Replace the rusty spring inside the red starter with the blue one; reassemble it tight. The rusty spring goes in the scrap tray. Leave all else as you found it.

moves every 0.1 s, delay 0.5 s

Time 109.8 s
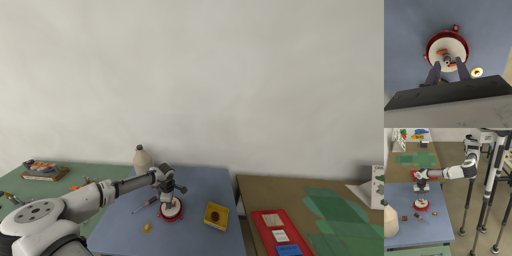C530 R473670344500600500495500400037e420581278

R467512473e494501464
R476520481
R486527489499499500500
R494528496
R498522499
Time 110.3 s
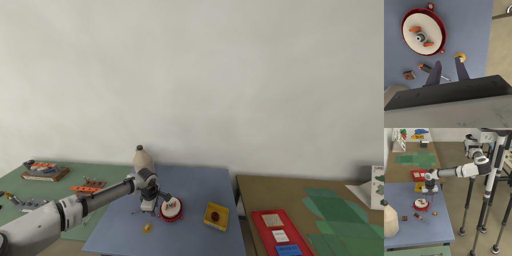C530 R455666330500600500496500400033e415575259

R500514500
hold
hold
hold
hold
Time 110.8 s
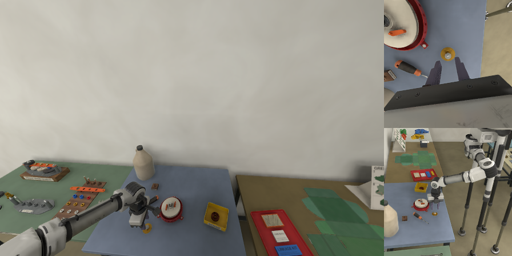C530 R446678323500600500496500400033e412579249

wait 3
R500507500
R500513499
R501517499
R500516500
R500513500e500506503
R499509500e500502503
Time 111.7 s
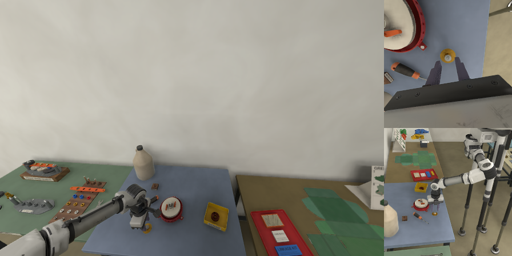C530 R446680324500600500496500400033e412582250

R500504500
hold
hold
R500500500500500500467
hold
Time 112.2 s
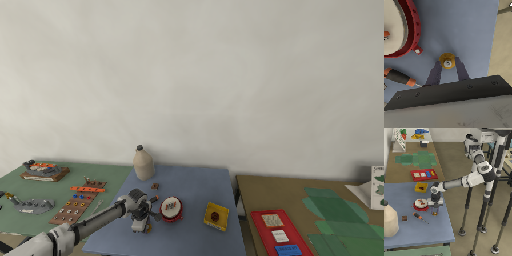C530 R446687323500600500496500400033e412586251

hold
hold
hold
hold
R500495500
R500487500
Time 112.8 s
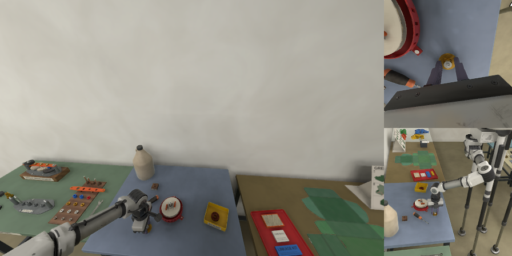C530 R446688323500600500496500400022e412586251

R500476500
R500467500
R503463502
R509464507500499500500e502478503
R517471514e503484514
R524482520e504493524
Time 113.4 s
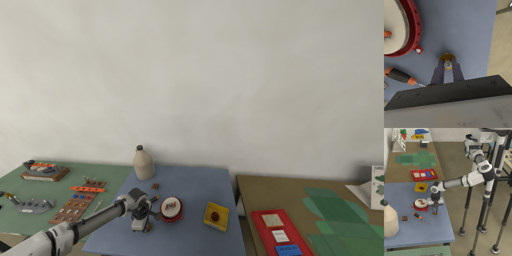C530 R446685323500600500496500400019e412585251

R529492523e505501531
R531497525e507504536
R532499526e509505538
R532500525501499500500e510505536
R530500524
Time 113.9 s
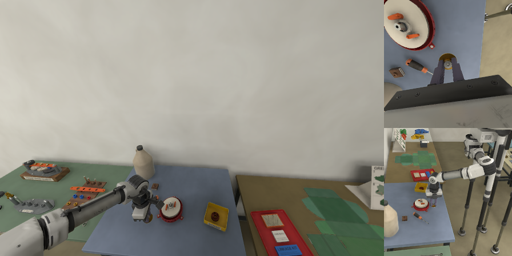C530 R451668327500600500497500400019e413575251

R526501521
R519504515
R511508508
R504507503
hold
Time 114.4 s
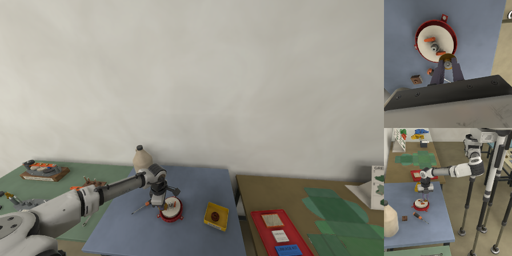C530 R467667340500600500498500400019e417577269

R500501500
hold
hold
hold
R500501500
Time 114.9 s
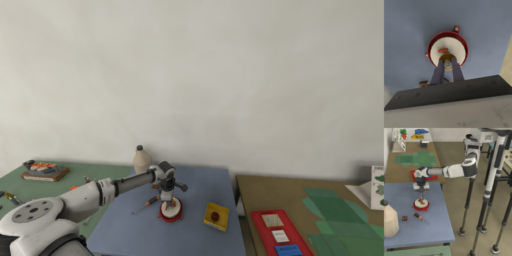C530 R474670345500600501498501400019e420580278

R499503500
R499505500
R500504500
R501503500
R500503500
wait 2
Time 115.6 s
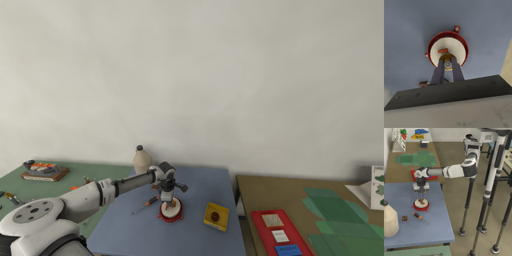C530 R474670345500600501498501400019e420581278

hold
hold
hold
R500500500
R500501500
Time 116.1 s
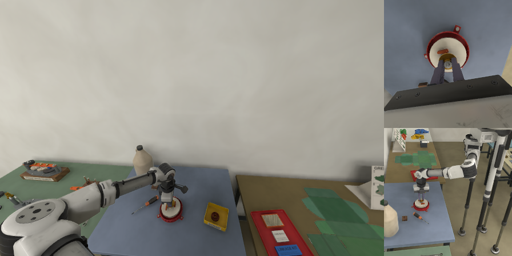C530 R474672345500600501498501400019e420582279

hold
hold
hold
R500499501
hold
hold
R500500500
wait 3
R500503500
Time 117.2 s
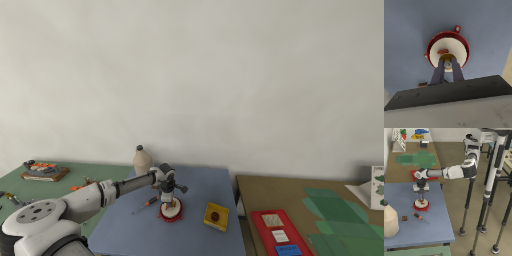C530 R474672345500600501498501400019e420582279

R500505500
R500506500
R500504500
R500503500
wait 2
R500501500
R500500500
hold
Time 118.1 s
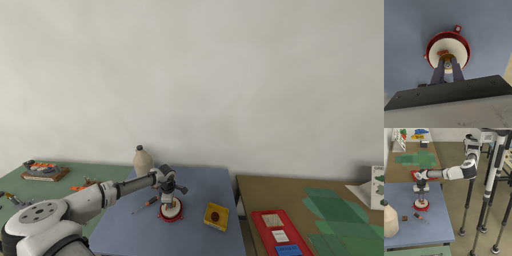C530 R474674345500600501498501400019e420583279

hold
R500500500500500500512
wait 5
R500498500e500495500
R500493500
R500490500
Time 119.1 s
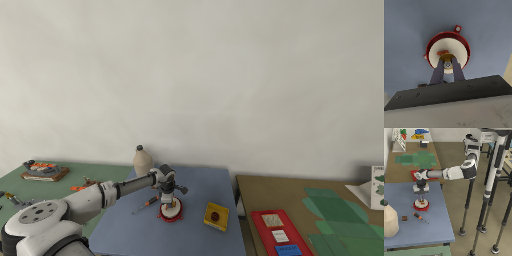C530 R474674345500600501498501400028e420583279

R500490500
R500494499499493500484
R500497500499481500500
R500499500500465500500e500501500
R500500500500452500500
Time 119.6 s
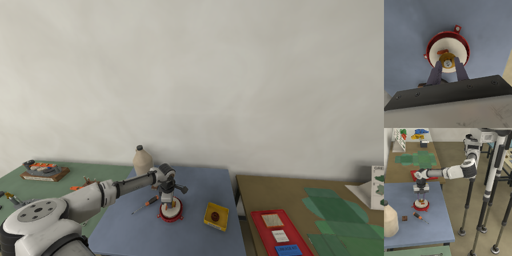C530 R474672345500600501498501400031e421582279

R500500500500444500500e500502500
R500501500500441500500
R500500500500441500500e499503498
R500500500500441500500
R500500500500441500500e500502500
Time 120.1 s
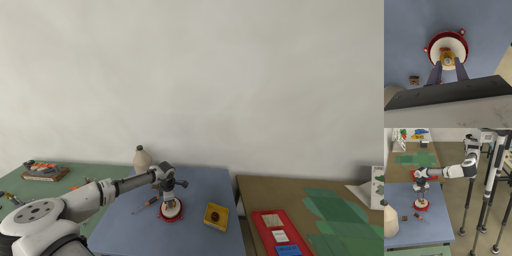C530 R474670345500600500532500405031e420581279

R500500500500440500500
R500500500500440500500e499504498
R500501500500441500500
R500499500500441500500e499504498
R501499500500441500500
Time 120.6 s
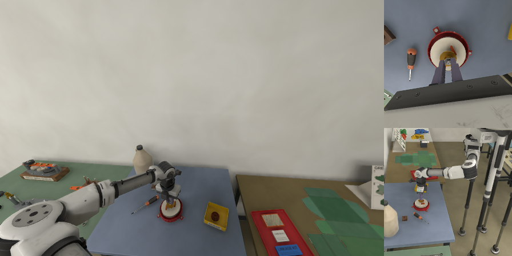C530 R474670345500600500597500478015e420582278

R500500500500441500500e500504500
R500501500500441500500
R500500500500440500500e499504498
R500500500500440500500
R500500500500446500500
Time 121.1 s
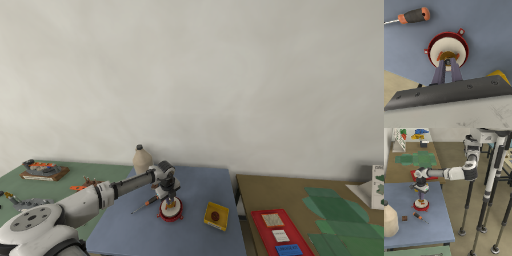C530 R474669345500600500569500573015e420585277

R500500500500456500500e499505498
R500500500500471500500
R500500500500486500500
R500500500
hold
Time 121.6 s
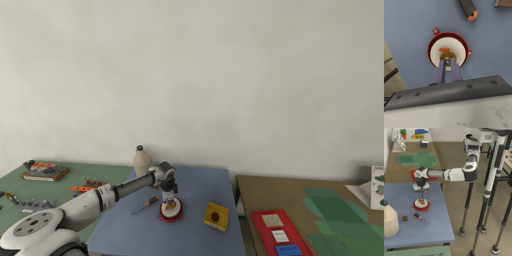C530 R474670345500600500482500598015e419588277

R500500500500500500486
R500500500
hold
hold
hold
hold
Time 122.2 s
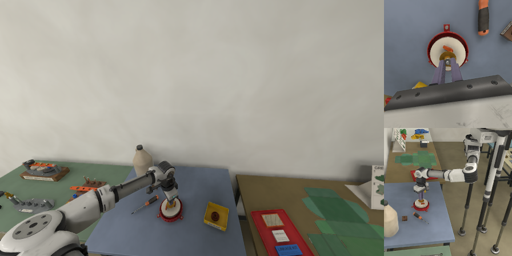C530 R474670345500600500441500581015e419589276

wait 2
R500500500500516500500
R500500500500533500500e501495502
R500500500500547500500
R500500500500554500500e501491503
R500500500500559500500
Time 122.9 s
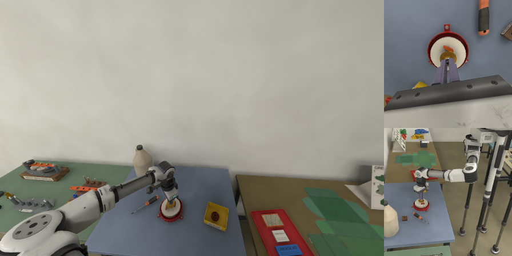C530 R474670345500600500441500581007e419589276

R500500500500560500500e501493502
R500500500500559500500
R500500500500559500500e501494502
R500500500500559500500
R500500500500560500500e501492502
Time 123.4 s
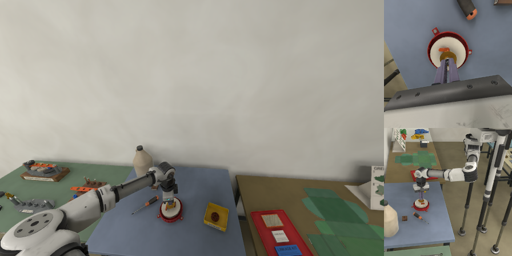C530 R474670345500600500495500600007e419588277

R500501500500560500500
R499501500500560500500e500494500
R499501500500559500500
R499501500500559500500e500495500
R499501500500559500500
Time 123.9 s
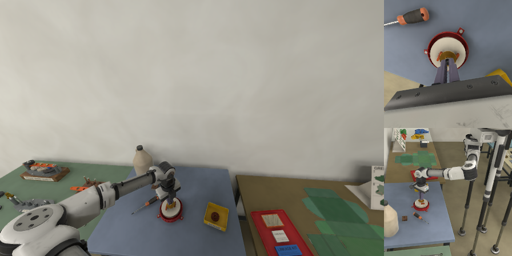C530 R474670345500600500584500555007e420585277

R499501500500559500500e501493502
R499501500500559500500
R499501500500560500500
R499501500500560500500e500497500
R499501500500559500500
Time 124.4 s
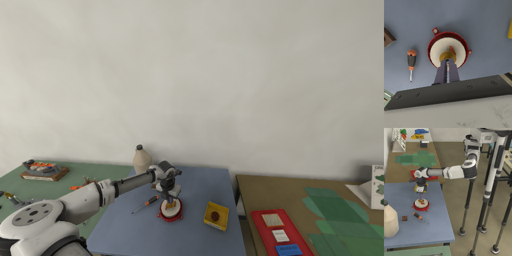C530 R474669345500600500590500455007e420582278

R499501500500559500500e500495500
R499501500500559500500
R499501500501559500500e501496501
R499501500501559500500
R499501500500560500500
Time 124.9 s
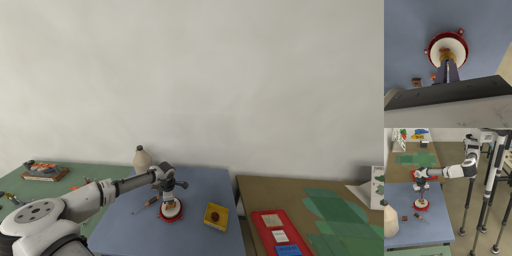C530 R474670345500600500507500400007e420581279

R499501500500560500500e501498501
R499501500500559500500
R499501500500558500500e500496500
R499501500500552500500
R500501500500543500510
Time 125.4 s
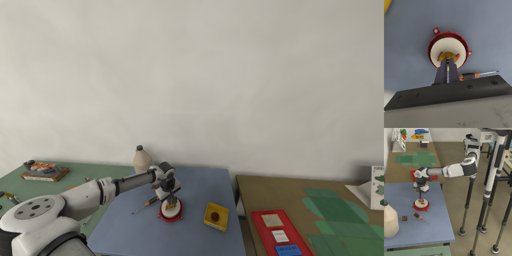C530 R474670345500600500424500435007e421579279

R500501500500526500507
hold
hold
hold
hold
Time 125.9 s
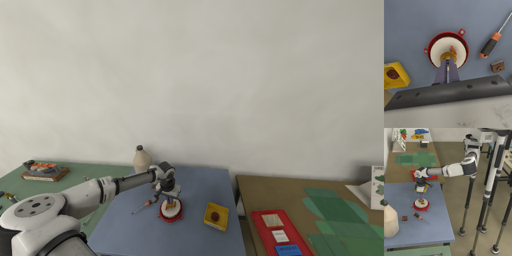C530 R474670345500600500408500539007e421578280

hold
hold
R500500500500484500500e501497501
R500500500500467500500
R500500500500453500500
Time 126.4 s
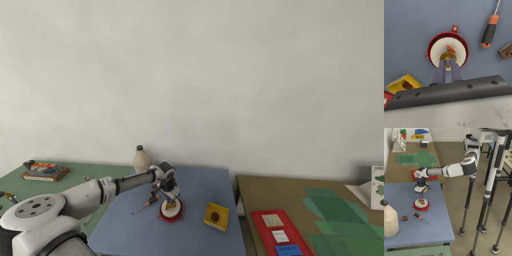C530 R474671345500600500419500559014e421578280

R500500500500446500500e500501500
R500500500500442500500
R500500501500441501500
R500500500500440500500e500502500
R500500500500440500500
R499500500500441500500
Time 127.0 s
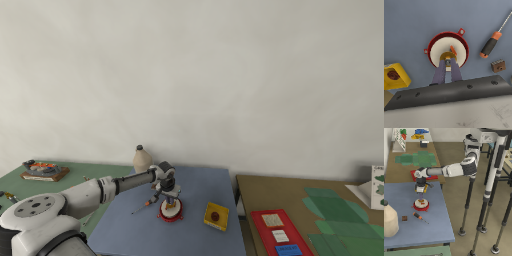C530 R474670345500600500403500524014e421578279

R500500500500441500500e500503500
R500500500500441500500
R500500500500441500500e501501501
R500500500499440500500
R500499500499440500500
